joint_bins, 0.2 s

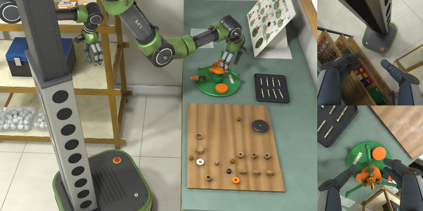R joints -4 21 72 11 -59 164, 647 -160 986, -7 0 -100, -95 -31 7, 61, tips 0 -40 146, 12 38 147, -12 38 147. L joints -6 -49 128 -15 -95 -74, 117 189 961, -9 -39 -92, -24 90 -36, 49, tips 0 34 146, 12 -32 146, -12 -33 147. Torso joints 825. Base. Camera -293 -1303 2118, 32 65 -69, 89 -45 -1

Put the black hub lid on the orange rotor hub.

141 123 143 128 119 127 160 128 128 128 128 128 128 128 128 128 127 128 128 128 128 129 101 128 128 128 128 128 128 128 128 128 128 128 128 128
